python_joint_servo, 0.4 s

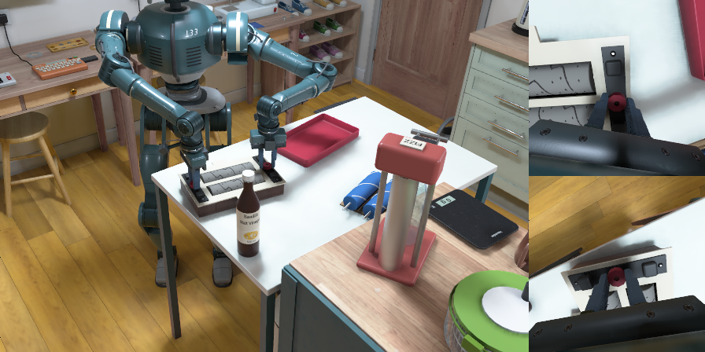R joints 94 -11 -117 53 -70 71 125, 510 90 73, 0 1 -100, -91 -42 0, 27. L joints 49 66 -56 113 -106 92 -130, 401 316 73, 0 -1 -100, -14 99 -1, 28. Torso joints 406. Base. Camera 1941 279 1099, -82 2 -57, 1 100 2
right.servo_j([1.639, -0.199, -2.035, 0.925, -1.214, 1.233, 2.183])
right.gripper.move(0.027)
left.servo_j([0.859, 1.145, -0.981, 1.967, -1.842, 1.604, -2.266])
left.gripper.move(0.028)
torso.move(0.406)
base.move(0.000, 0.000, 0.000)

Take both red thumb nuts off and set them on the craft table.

right.servo_j([1.604, -0.185, -1.965, 0.918, -1.292, 1.274, 1.231])
right.gripper.move(0.000)
left.servo_j([0.813, 1.127, -0.918, 1.968, -1.860, 1.636, -1.314])
left.gripper.move(0.000)
